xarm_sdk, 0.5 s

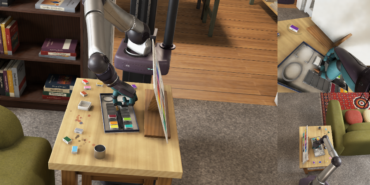R 527 15 17, 0 0 -100, -30 95 0, 8, tips 18 30 107, 18 62 108, 6 43 74, -10 41 66, -21 39 60. Base. Camera 1713 166 818, -85 -7 -52, -13 99 9
arm.set_servo_cartesian([526.7, 15.2, 17.2, 179.9, 0.0, -162.4])
arm.set_gripper_position(69)
arm.move_thumb(17.7, 29.9, 106.7)
arm.move_index(18.2, 61.9, 108.0)
arm.move_middle(6.3, 43.5, 73.8)
arm.move_ring(-9.9, 40.5, 65.8)
arm.move_little(-21.0, 38.8, 59.9)
base.move(0.0, 0.0, 0.0)

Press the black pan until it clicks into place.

arm.set_servo_cartesian([526.2, 14.8, -2.3, 179.9, 0.0, -162.4])
arm.set_gripper_position(0)
arm.move_thumb(18.5, 36.7, 103.6)
arm.move_index(19.1, 54.8, 104.7)
arm.move_middle(6.3, 43.5, 70.8)
arm.move_ring(-9.9, 40.5, 62.8)
arm.move_little(-21.0, 38.8, 56.9)
base.move(-0.1, 0.1, 0.0)
